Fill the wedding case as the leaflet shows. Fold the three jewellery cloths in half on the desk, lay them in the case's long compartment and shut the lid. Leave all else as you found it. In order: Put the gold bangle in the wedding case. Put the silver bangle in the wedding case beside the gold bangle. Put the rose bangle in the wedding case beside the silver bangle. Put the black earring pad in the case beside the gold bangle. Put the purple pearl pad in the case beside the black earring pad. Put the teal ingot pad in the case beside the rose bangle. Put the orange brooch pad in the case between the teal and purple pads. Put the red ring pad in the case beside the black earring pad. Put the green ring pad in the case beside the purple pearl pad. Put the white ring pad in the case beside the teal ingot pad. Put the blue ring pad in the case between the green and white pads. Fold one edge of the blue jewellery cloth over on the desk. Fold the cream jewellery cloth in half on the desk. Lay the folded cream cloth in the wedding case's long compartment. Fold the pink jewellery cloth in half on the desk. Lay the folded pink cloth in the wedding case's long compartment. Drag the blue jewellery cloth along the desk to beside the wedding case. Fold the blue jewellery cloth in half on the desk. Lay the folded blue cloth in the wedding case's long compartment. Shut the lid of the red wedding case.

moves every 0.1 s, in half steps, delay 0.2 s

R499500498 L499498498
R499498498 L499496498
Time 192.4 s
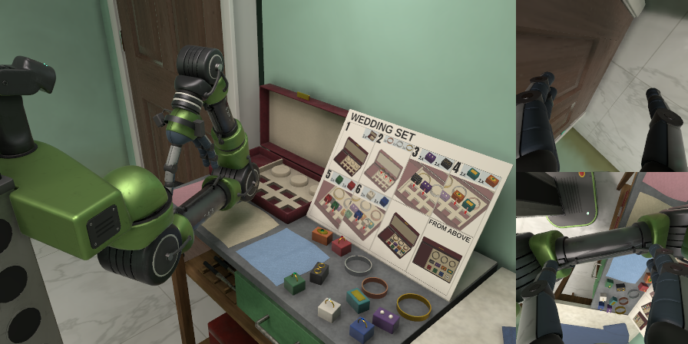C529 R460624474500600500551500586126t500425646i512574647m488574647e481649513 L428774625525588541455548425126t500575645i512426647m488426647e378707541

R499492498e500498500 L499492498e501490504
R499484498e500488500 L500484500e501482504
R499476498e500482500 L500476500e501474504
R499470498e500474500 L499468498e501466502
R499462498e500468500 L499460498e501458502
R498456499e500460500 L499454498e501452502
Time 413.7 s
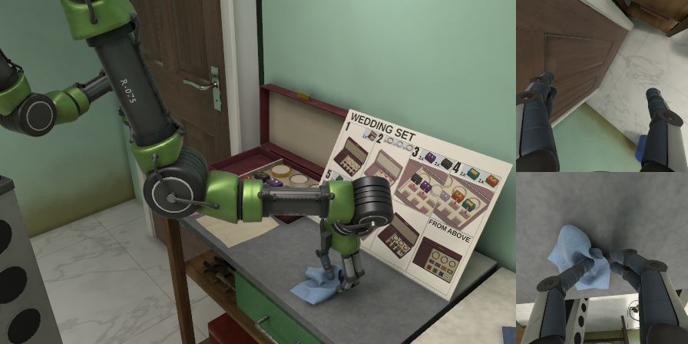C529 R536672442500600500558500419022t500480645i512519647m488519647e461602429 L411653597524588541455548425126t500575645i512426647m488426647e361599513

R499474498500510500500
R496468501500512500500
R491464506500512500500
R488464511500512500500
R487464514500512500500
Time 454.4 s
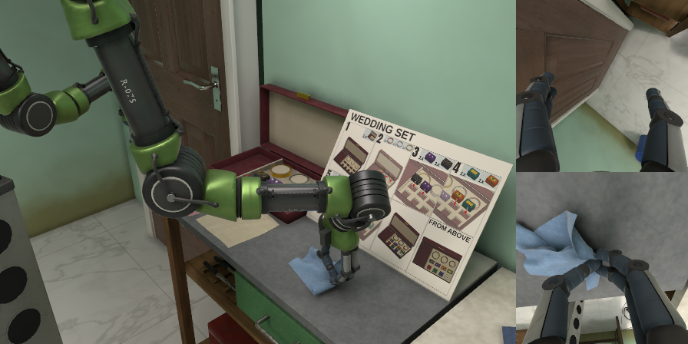C529 R537672443503600496561495421000t500489643i512501646m488496644e460602430 L411653597524588541455548425126t500575645i512426647m488426647e361599513

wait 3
Rt500509496i500492495m500498498
Rt500502499i500502498m500507501
Rt500495502i500513500m500518503
Rt500491503i500516501m500520503
Ri500514501
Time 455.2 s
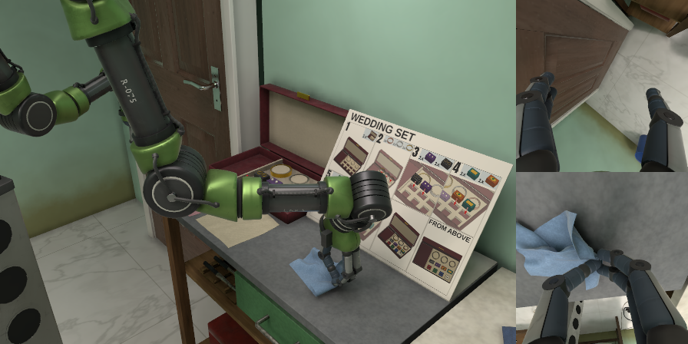C529 R537672443503600496561495421000t500490643i512503646m488500644e460602430 L411653597524588541455548425126t500575645i512426647m488426647e361599513

hold
Ri500503500
hold
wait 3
R498492501498500499500
R498484501
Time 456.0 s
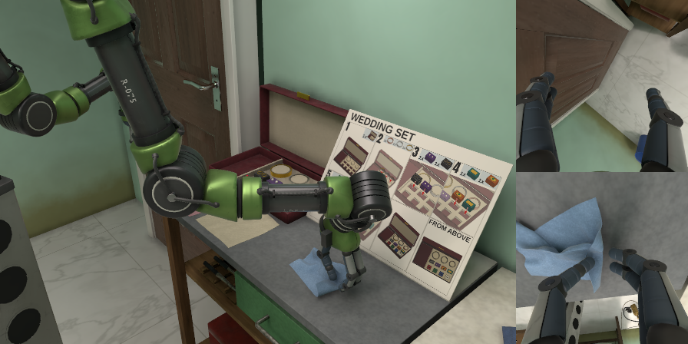C529 R537672443503600496561495421020t500481646i512518646m488518647e460602430 L411653597524588541455548425126t500575645i512426647m488426647e361599513

R498474501495500495500
R497466503492500494500
R494462508490500492500
R491462515492500494500
R487468522
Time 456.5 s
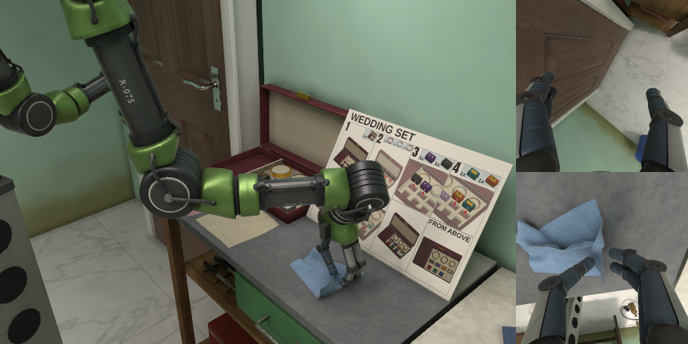C529 R537667443506599492561490421020t500481646i512518646m488518647e459603430 L411653597524588541455548425126t500575645i512426647m488426647e361599513

R483474531500500500500
R483482539502500501500
R481486544
R481488544502500501500
R481488544503500503500
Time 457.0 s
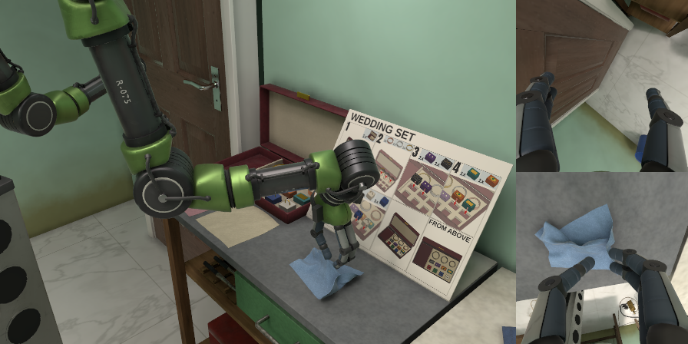C529 R534662450508599490561487422020t500481646i512518646m488518647e455603431 L411653597524588541455548425126t500575645i512426647m488426647e361599513

R481486544505500503500
R482486542
R483488538502500501500
R487492530502500501500
R491494521
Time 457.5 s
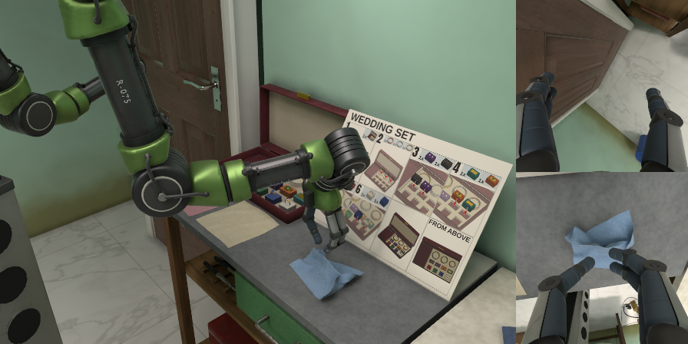C529 R530659460506599492561490421020t500481646i512518646m488518647e453604432 L411653597524588541455548425126t500575645i512426647m488426647e361599513

R495496512
hold
hold
R498498499
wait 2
R498498499500502500500t500492500i500508500m500508500
R498500499500506500500t500483500i500516500m500516500
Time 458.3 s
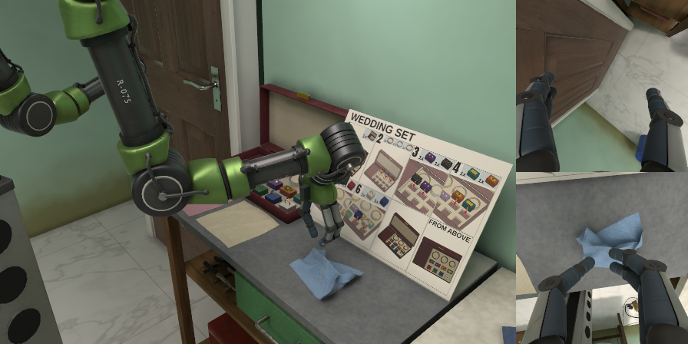C529 R529658464505600493561491421020t500481646i512518646m488518647e453604433 L411653597524588541455548425126t500575645i512426647m488426647e361599513

R499502498502514499500t500481500i500519500m500519500
R499502496502522499500i500514500m500514500
R498504494502530499500
R498504492502536499500
R496506493502542499500
